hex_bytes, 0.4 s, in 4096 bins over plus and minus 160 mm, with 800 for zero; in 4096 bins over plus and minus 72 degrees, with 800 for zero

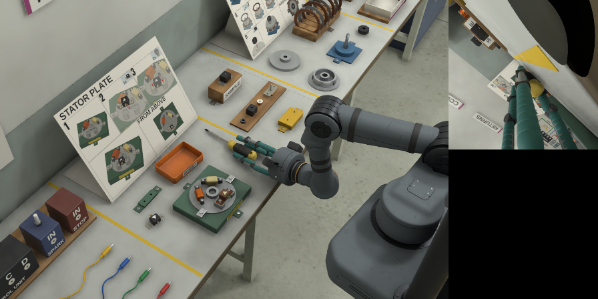R 63 1246 1162, -74 21 64, 16 98 -13, 48. Base. Camera 1274, 0 73 68, 100 -1 0

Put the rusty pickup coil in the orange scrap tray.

80262C79D7FC7F87FF8F2800800800
